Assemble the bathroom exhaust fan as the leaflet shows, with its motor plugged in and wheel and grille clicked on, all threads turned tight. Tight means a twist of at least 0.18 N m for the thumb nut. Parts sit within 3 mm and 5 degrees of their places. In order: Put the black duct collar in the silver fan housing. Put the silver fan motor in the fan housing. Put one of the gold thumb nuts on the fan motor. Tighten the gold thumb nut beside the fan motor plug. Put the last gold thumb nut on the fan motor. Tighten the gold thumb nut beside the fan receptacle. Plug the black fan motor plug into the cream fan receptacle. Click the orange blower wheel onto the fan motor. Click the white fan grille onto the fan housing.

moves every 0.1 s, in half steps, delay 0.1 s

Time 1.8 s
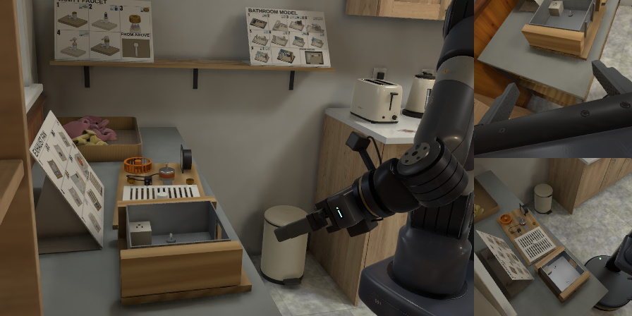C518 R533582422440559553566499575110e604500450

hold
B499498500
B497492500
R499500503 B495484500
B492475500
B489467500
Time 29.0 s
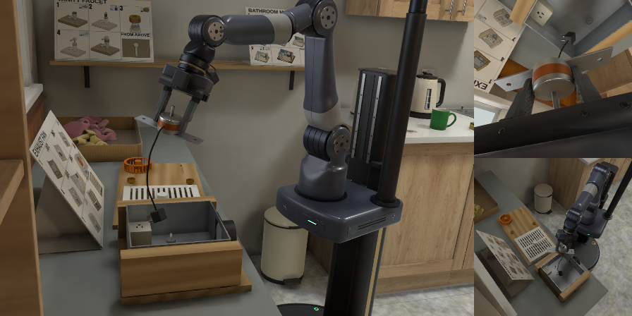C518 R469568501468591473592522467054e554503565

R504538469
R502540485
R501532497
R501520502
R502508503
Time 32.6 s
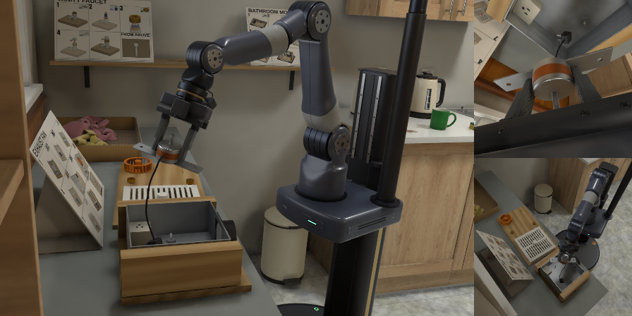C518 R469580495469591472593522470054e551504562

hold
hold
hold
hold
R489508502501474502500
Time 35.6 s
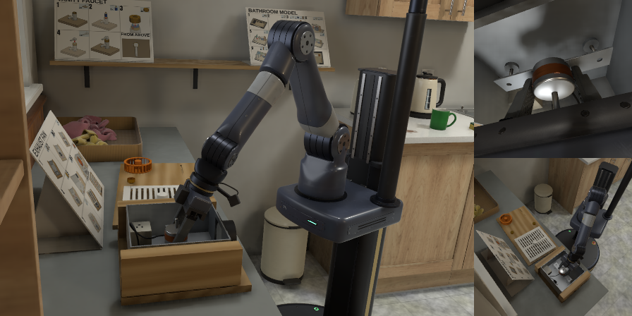C518 R473631495458590490525501403054e538517543

hold
R498504501
R497510502499500498500
R498512501
R501508502
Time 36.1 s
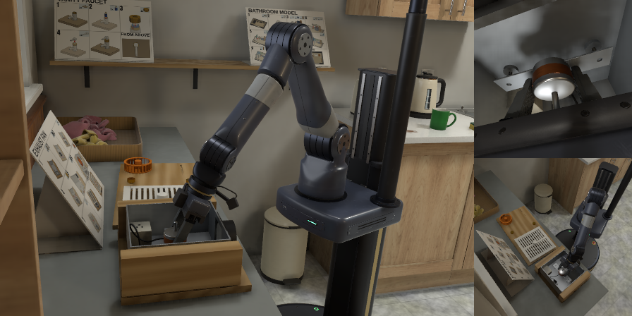C518 R472633495459591490525501403054e537518542

R501506502
R501506502
R501508502
R502508503
R502510503
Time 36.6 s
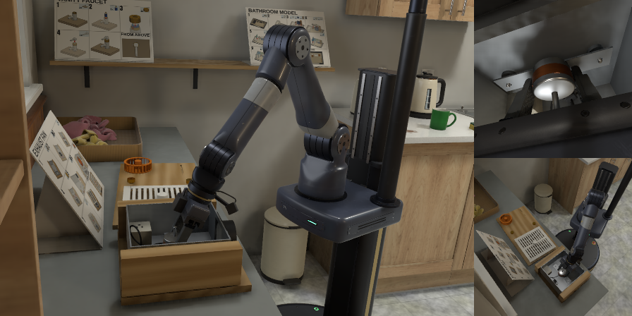C518 R472636495459591490525501403054e535519541

R501510502
R501504502
hold
hold
hold
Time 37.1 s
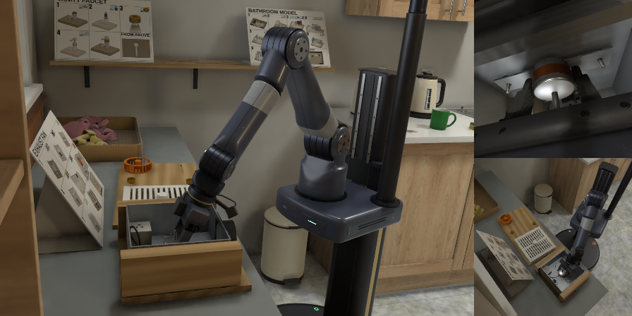C518 R472638495459591490525501403054e534521540

R501500502500500500518
hold
hold
hold
hold
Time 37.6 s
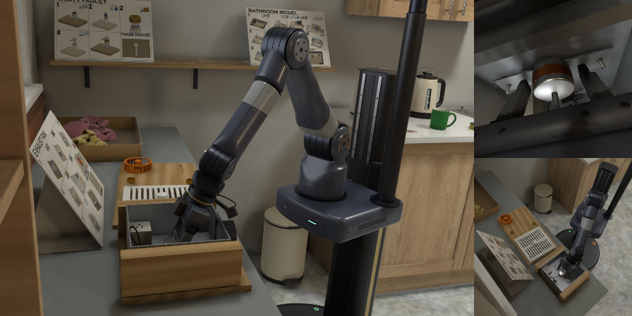C518 R472638495459591490525501403072e534521539

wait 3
R499478503
R499454503
R501426502
R499408503
R495400515500502500500
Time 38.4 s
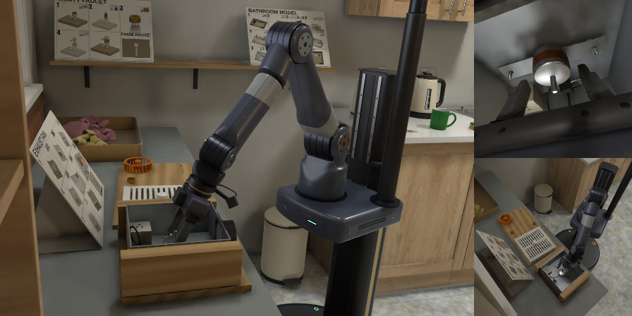C518 R472627495459591490525501403072e540514545

R487404532500502500472
R474426556495500503500
R461452581492496505500
R453470595491498508500
R453478598493500511500
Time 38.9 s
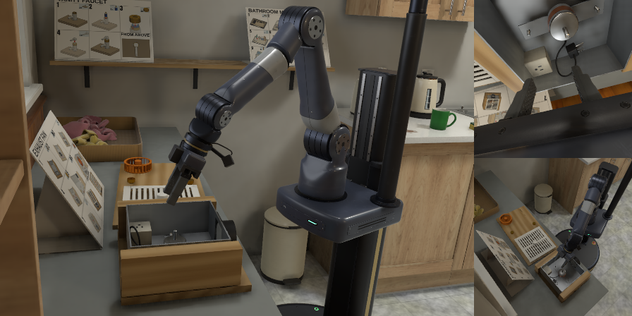C518 R467609507457589487526498403051e545507557

R454480600494502513500
R454480600495502515500
R452482601498504515500
R450486602501506516500
R451492603502506518500
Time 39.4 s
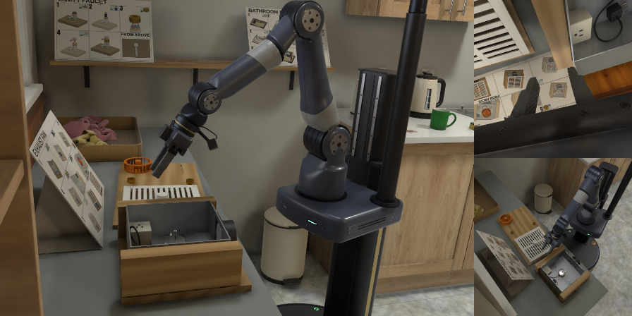C518 R454603533447583482525496403044e547504570

R453496602505504516500
R455504606512502504500
R457510605519498493500
R460518603523494483500
R460522603524492478500
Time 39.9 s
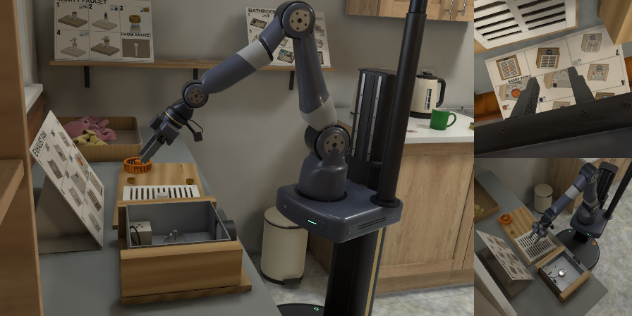C518 R442604560441580490524505403044e542505577

R461528604523490476500
R464530601520488476500
R464532598517486475500
R464536598515486474500
R466536597513484475500
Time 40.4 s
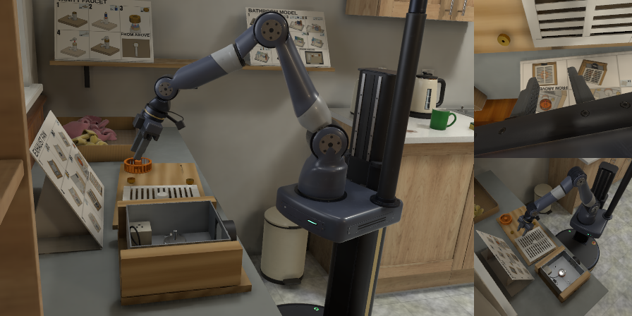C518 R431611587461592500537516408044e526513584

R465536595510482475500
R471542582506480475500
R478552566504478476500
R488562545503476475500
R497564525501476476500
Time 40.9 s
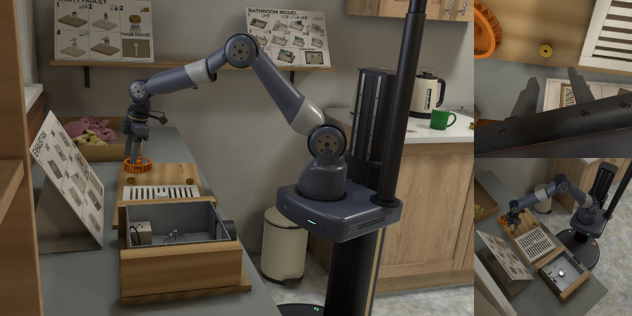C518 R423622610484599502556511418044e508530595

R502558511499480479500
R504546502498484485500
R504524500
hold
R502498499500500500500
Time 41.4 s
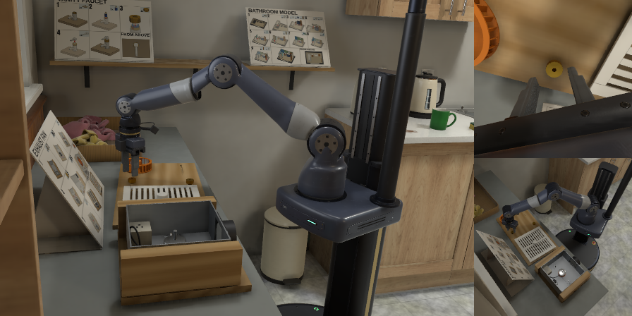C518 R422636614500600500570500429044e499544598

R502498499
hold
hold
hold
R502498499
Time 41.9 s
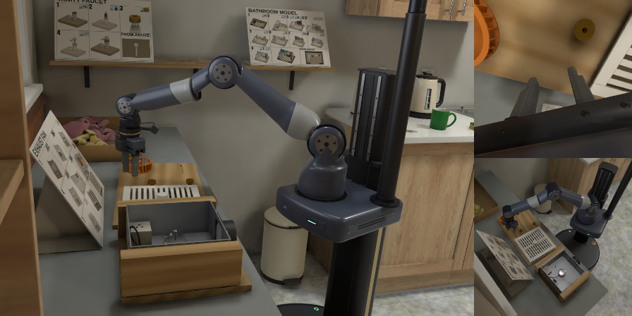C518 R423636614500600500570500429044e498545598

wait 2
R521498496
R542498495
R564498493
R575500491500502500500
R566498492
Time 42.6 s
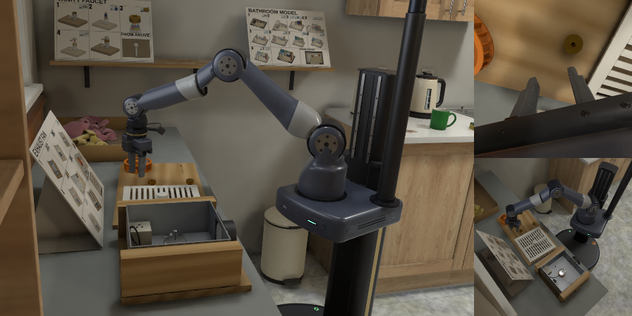C518 R430636613500600500570500429044e503538598

R548498494
R525498499
hold
hold
R502500499
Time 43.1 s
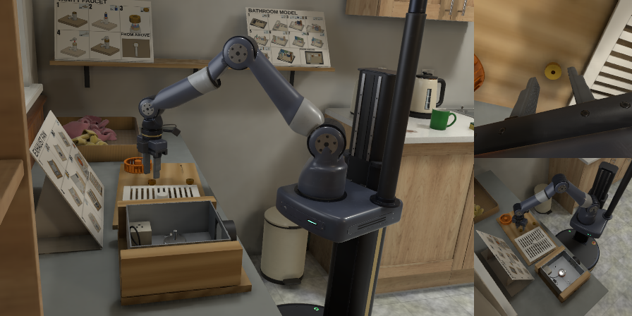C518 R441636612500600500569500428044e509530597

R502502499500500500493
R502510499
R502520499
R502522499
R502520499
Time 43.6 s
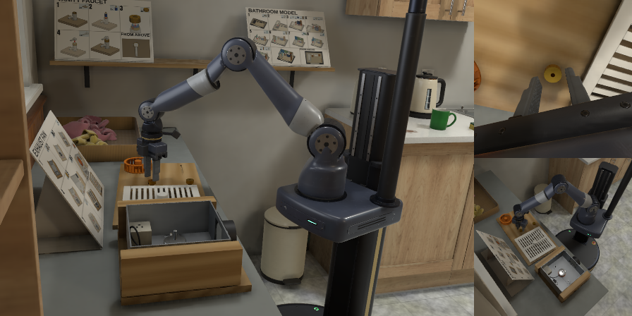C518 R441639611500600500569500428037e508531597

R502518499
R502516499
R503510501
hold
hold
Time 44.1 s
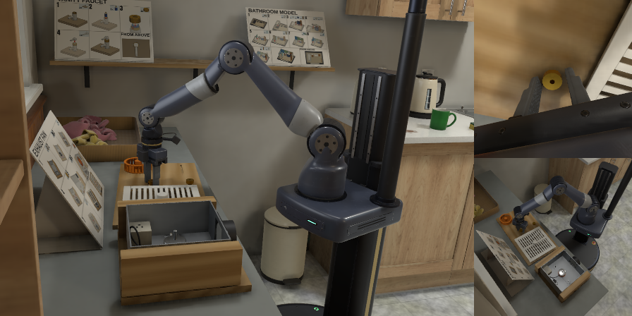C518 R441643611500600500569500428037e506533597

R500498500500500500463
hold
hold
hold
hold
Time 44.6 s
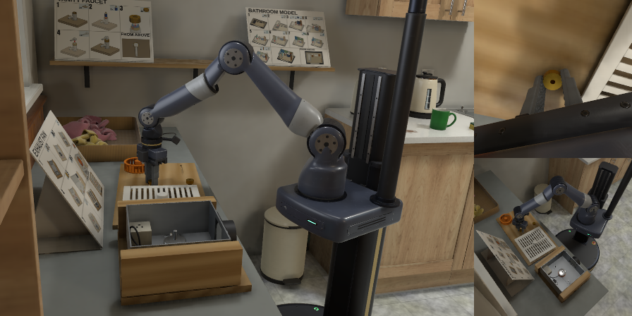C518 R441643612500600500569500428025e506533597

hold
R500476500501494506500
R499452498504486514500
R497424495507476522500
R498406485510468527500
R504404462511458529500
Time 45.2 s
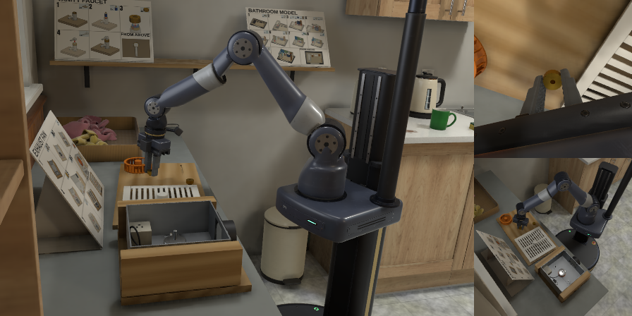C518 R440632611488599503578511438025e512526596

R512414436513450528500
R518434416513446525500
R523452401513446520500
R524464395513448518500
R523464394513446520500
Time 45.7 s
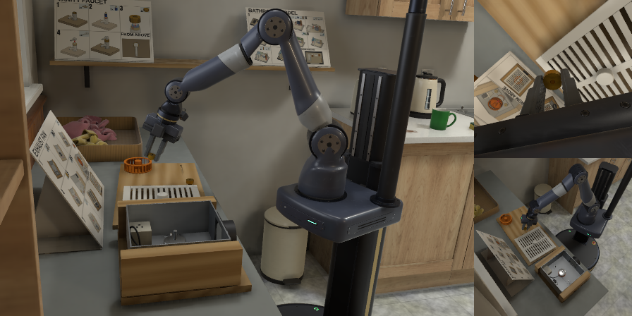C518 R445613587462593502592538487025e534508584

R524466395513446520500
R526466391513446520500
R526470391514446522500
R526474391512446523500
R526478387512446523500
